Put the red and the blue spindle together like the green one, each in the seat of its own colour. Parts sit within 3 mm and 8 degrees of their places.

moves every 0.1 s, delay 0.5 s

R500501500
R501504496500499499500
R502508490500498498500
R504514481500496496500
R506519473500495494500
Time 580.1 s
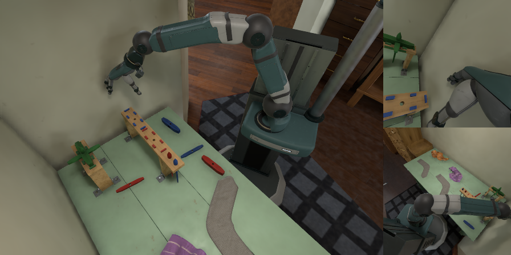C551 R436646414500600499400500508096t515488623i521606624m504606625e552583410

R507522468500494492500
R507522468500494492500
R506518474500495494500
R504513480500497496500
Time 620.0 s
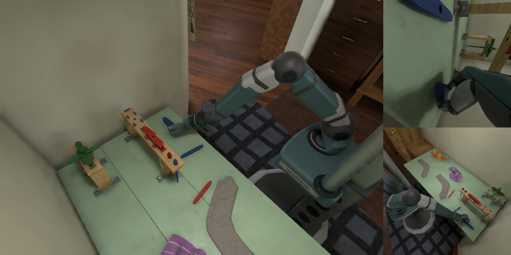C551 R481707418456563564417500444010t515528624i516562625m507544570e579602392

R499498501492507496500m500500497
R499490500495504498500
R498479499
R494466495500499500500m500501499
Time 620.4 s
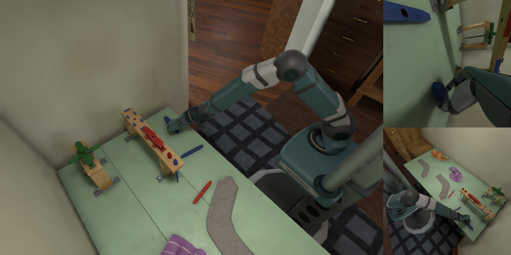C551 R480707418473579555411500455010t515528624i516562625m507544567e580602392

R489458492501497500500
R483454488501496501500
R479454484501495501500
R475455481502495501500
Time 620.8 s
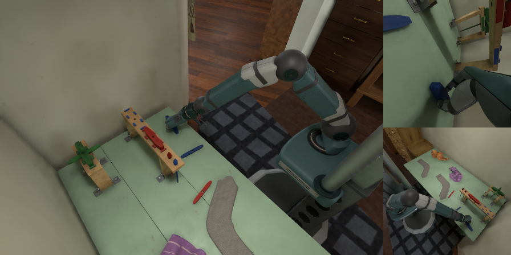C551 R480706418483587546406500465010t515528624i516562625m507544564e580601393

R473456480502494501500
R471459478502494501500
R470461477502494501500
R468464475502494501500
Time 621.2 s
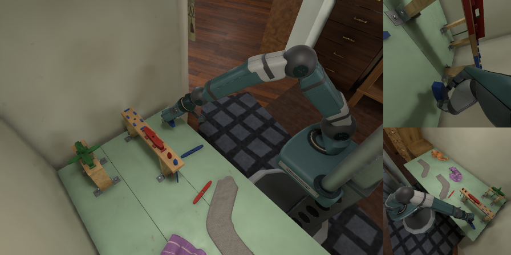C551 R476689415481586547408500462010t515528624i516562625m507545563e585596390

R467469475502494502500
R470480477502495502500
R475491481501496501500
R484503487501497501500
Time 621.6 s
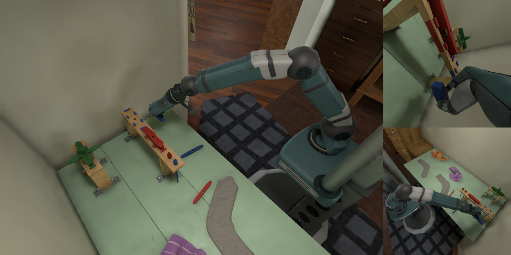C551 R465671407476585547411500455010t515528624i516562625m507545563e584596387

R492511493
R498510498
R500505500
hold
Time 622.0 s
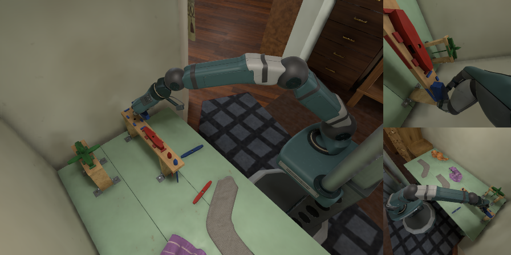C551 R451658398471583547415500447010t515528624i516562625m507545563e577603384

hold
hold
R499503499499501500500
R498506499
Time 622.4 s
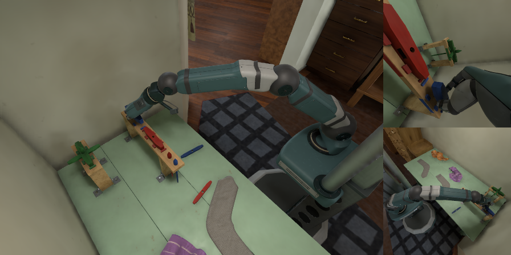C551 R447660394469583547416500445010t515528624i516562625m507545563e573608383

R498509500
R499509500
R500509500
R501508500
R501506500
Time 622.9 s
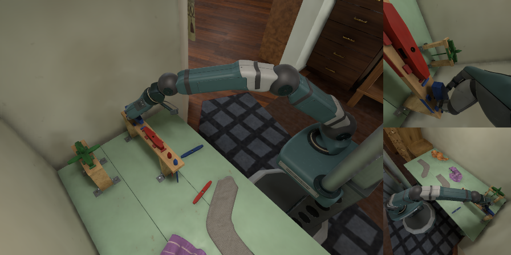C551 R447660394469583547416500445010t515528624i516562625m507545563e573608383

hold
hold
Rt502512497
hold
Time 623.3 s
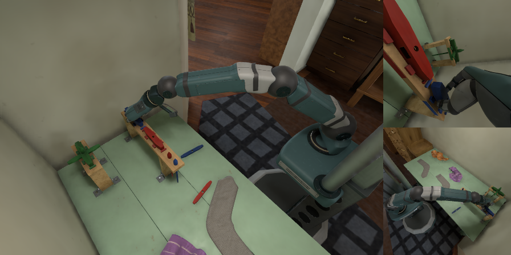C551 R446664394469583546416499446010t515528624i516562625m507545563e572609383

hold
Rt501506499i500494499
R500501501t499500500i500499500
Rt500498500i500502500
Rt500496500i501504500
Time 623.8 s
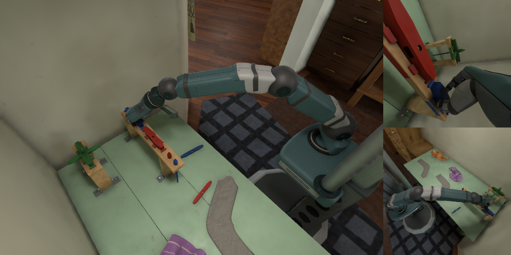C551 R446665394469583546416499446010t515528624i516562625m507545563e573609383

R500501500t500494500i500508500m500500502
Rm500499506
Rt500498500
Rm499500506
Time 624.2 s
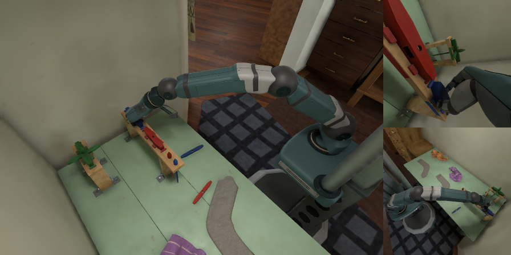C551 R446665394469583546416499446011t516528624i515563626m507545563e573609383

R500499500t500503500i500498500m499500507
R500490500t500507499i500493499m500500504
R502481500499501500500t500501500i500499500m500500503
R508478499495505501500t500501500i499500500
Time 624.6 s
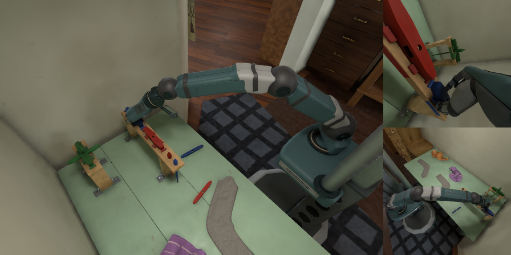C551 R446665394469583546416499446020t515522624i516570626m507544565e572609383

R514481498489510502500t500499500
R522489496483515503500m500500501
R528497496479518504500
R532505496477520504500
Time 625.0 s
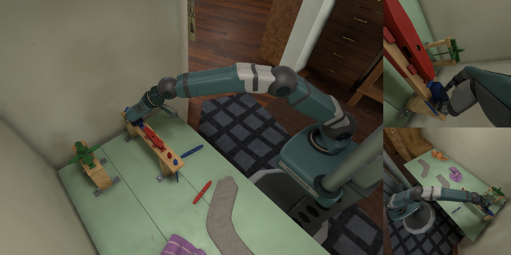C551 R446663394469583546416499446017t515524624i516569626m506543573e573609383

R533511496475521504500
R534517496475521504500
R535520496474521504500
R535523497474521504500
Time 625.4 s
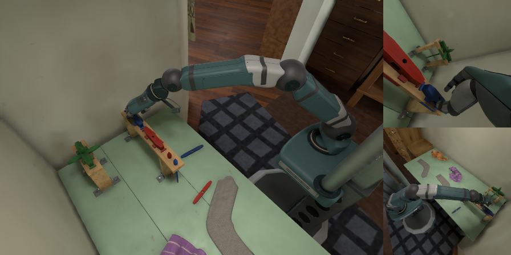C551 R451656393472588538410490457016t515525624i515569626m506544574e578602383

R536527498474520505500
R536531499474520505500
R537533499474520505500
R537536499474519504500
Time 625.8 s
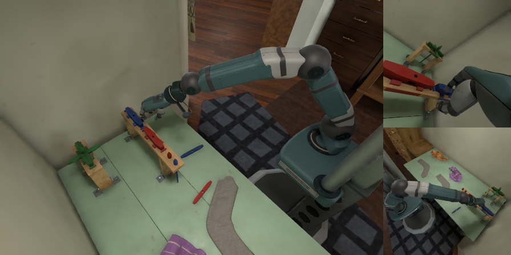C551 R465660390474596514404475492016t515525624i515569626m506543574e590591383

R537538498474519505500
R538542499473519505500
R538545499474518505500
R534544500476516505500
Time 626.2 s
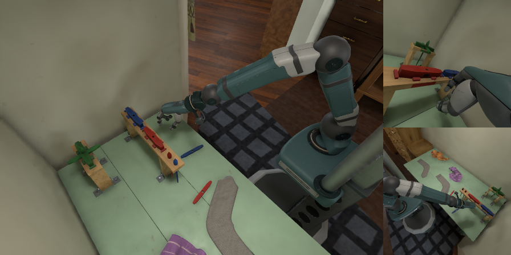C551 R479670388467593487409471529016t515525624i515569626m506543574e599585383

R529540500480513504500
R520532500486509503500
R511522500492505501500
R504512500
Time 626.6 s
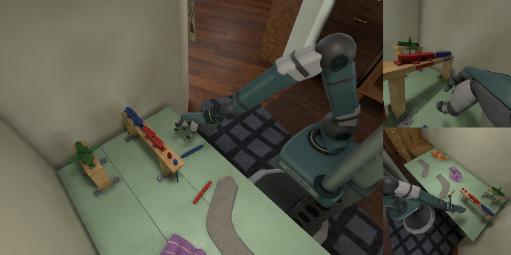C551 R494684386453581465423482562016t515525624i515569626m506543574e601584383

R501505500
hold
hold
hold
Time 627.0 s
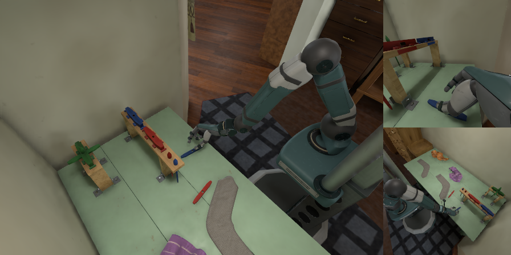C551 R506699386440566454437498578016t515525624i515569626m506543574e593589385

R500508501500500501500t500501500i500496499
R500516501t500506499i501492498m500500498
R500520501t500501500i500497499m499500500
R500516500t500505499i501495499m500500499
R501510500t500497501i500504501m500500501
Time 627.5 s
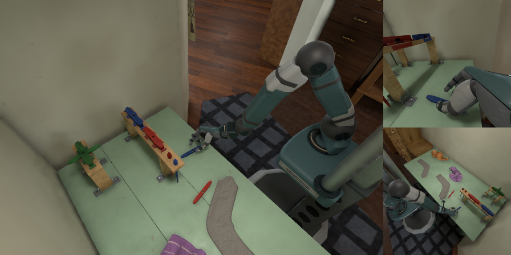C551 R507702386440564453439500579016t515525624i515569626m506543574e591590385

Rt500503500i500499500m501500500
Rt500507499i501494499m500500497
R500502500
Rt499504499i500496499m500500497
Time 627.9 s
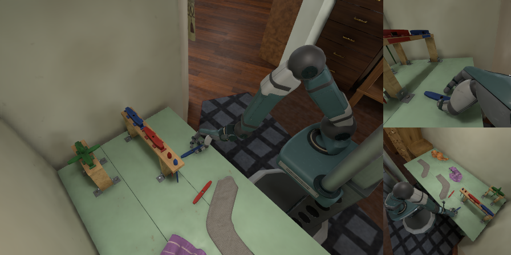C551 R507708386439564453439500579011t515528624i515564624m506543573e587594386

Rt499498501i499502501m500500497
Ri499503501
R500501502502499498500t498497501m500500499
R501501503503498496500t499499500i499500500m500500501
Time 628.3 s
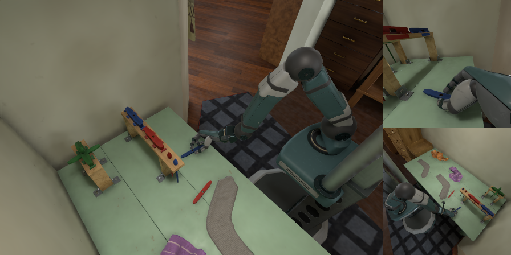C551 R507709386439564453439500579005t517532623i516561624m506543572e585595386

R504501507504499494500
R507501511504499494500m500500502
R509501516505500494500
R511501521505501494500
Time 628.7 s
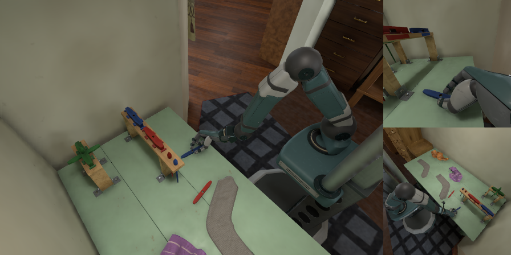C551 R507709386439564453439500579006t517532624i516562625m506543569e585595386

R513501524504502494500
R514501524504502495500
R512501521503502496500
R510501518502502497500
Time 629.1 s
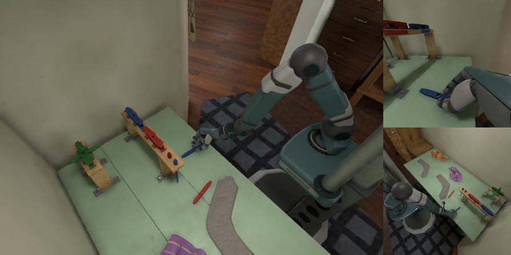C551 R509709389445571456437500578006t517531624i516561624m507543570e588593386

R506502511
hold
hold
hold
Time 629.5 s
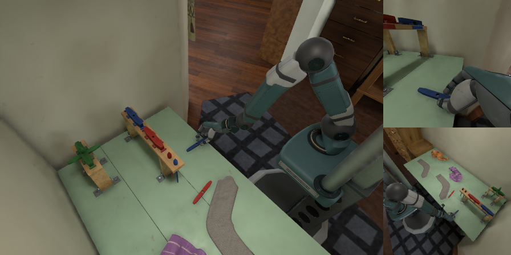C551 R514709398450577461439500579006t517531624i516561624m507543571e592590389

R502502502500500500500
R503502502
R504502502500501500500
R504501502
hold
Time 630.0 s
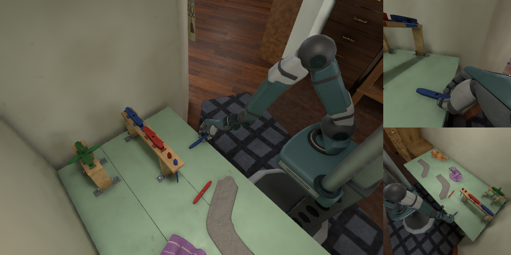C551 R516709401450579463440500580006t517531624i516561624m507543571e594589391

hold
hold
hold
R500501500t499499500i500502500m500500501
